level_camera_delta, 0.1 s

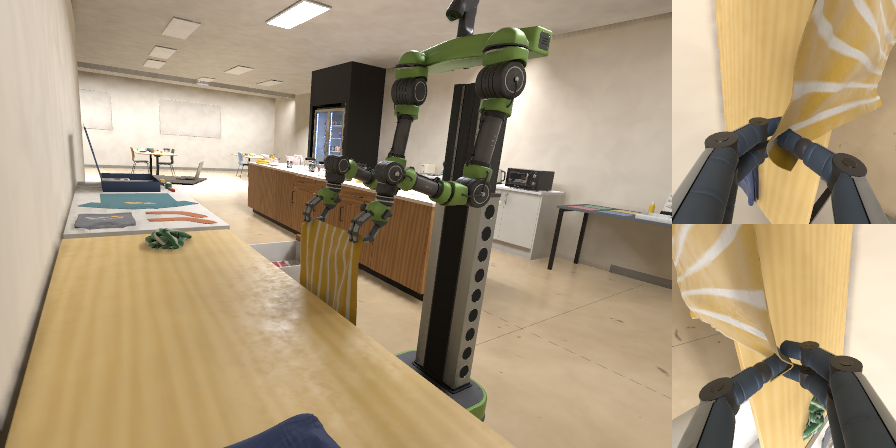R -82 279 1359, -60 71 -38, -60 -71 -38, 0, tips 0 -5 142, 12 5 145, -12 3 144. L 81 280 1101, -60 71 -38, 60 71 38, 0, tips 0 3 141, 12 -5 144, -12 -6 144. Base. Camera 1309, 2 21 98, 100 -7 0

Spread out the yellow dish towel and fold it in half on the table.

R500533500t500519488i500483491m500486492 L500533500t500484490i500514492m500514493 B500500500
